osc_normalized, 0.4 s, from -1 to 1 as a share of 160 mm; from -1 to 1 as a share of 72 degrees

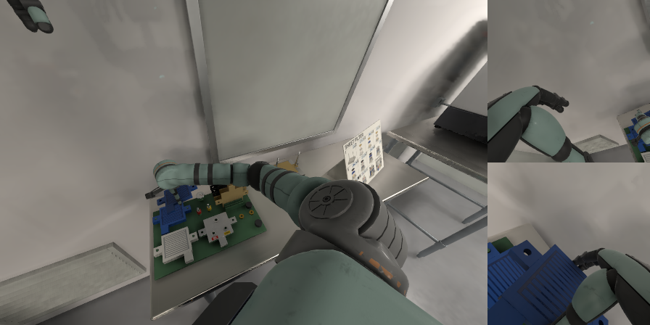R 542 -172 144, -11 -1 -99, 95 -30 -10, 81, tips 14 -17 100, 17 95 101, 3 95 103. L 423 -75 688, 0 0 -100, -100 0 0, 81, tips 13 10 103, 18 -89 104, 3 -90 105. Base. Head -46 41. Camera 53 -61 691, 52 -54 -66, -72 -70 0

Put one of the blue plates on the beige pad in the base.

[-0.172, -0.504, 0.260, 0.053, 0.146, 0.077, -1.00, -0.009, -0.003, 0.000, 0.000, 0.000, 0.000, 0.000, 0.000, 0.000, 0.002, -0.003, 0.000, 0.000, 0.000, 0.000, -1.00, 0.000, 0.000, 0.000, 0.000, 0.000, 0.000, 0.000, 0.000, 0.000, 0.000, 0.000, 0.000, 0.000, 0.000]
